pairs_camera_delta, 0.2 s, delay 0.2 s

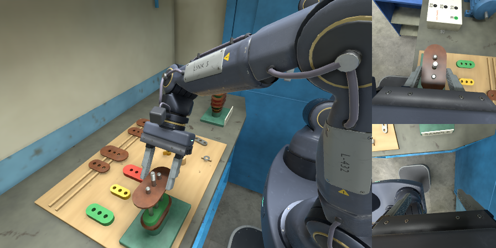R 389 -195 741, -2 83 56, 42 -50 76, 110. L -65 124 444, -26 97 5, -90 -26 35, 57. Base. Camera 534, 2 -83 -56

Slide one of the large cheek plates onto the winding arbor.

R: position x=+0 y=+0 z=+0 | L: position x=-1 y=+57 z=+39 rotation rx=+0.1 ry=+0.1 rz=+0.0 grip=-10 | base forward=+0 left=+0 turn_left=+0.0
